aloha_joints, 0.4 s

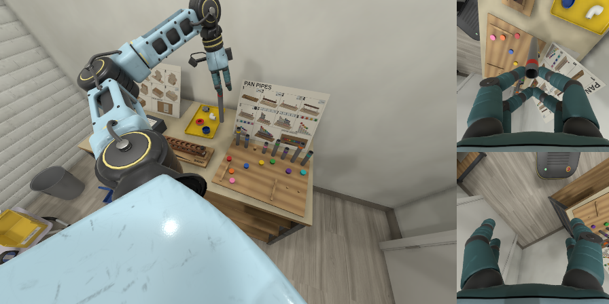R joints -12 123 35 120 128 -90 -46, 365 -262 406, 0 0 -100, 0 100 0, 112, tips 19 -66 131, 19 66 131, -19 66 131, -19 -66 131. L joints 93 92 -73 96 -81 99 61, 412 488 355, 17 -14 -98, 58 81 -2, 13, tips 19 13 130, 19 -17 131, -19 -5 127, -19 5 128. Torso joints 730. Base. Head 52 53. Camera 98 60 663, 37 48 -80, 79 -61 0
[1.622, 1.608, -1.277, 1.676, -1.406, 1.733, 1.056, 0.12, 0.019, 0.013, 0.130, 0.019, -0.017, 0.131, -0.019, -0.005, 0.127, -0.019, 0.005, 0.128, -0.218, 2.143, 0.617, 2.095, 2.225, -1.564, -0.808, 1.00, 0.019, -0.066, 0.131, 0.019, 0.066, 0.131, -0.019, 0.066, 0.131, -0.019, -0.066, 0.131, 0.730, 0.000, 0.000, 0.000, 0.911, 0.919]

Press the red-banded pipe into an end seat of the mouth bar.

[1.656, 1.874, -1.348, 1.588, -1.381, 1.811, 0.478, 0.00, 0.019, -0.010, 0.118, 0.019, 0.020, 0.108, -0.019, 0.020, 0.110, -0.019, -0.020, 0.110, -0.220, 2.145, 0.617, 2.095, 2.224, -1.562, -0.808, 1.00, 0.019, -0.066, 0.131, 0.019, 0.066, 0.131, -0.019, 0.066, 0.131, -0.019, -0.066, 0.131, 0.731, 0.000, 0.000, 0.000, 0.910, 0.920]
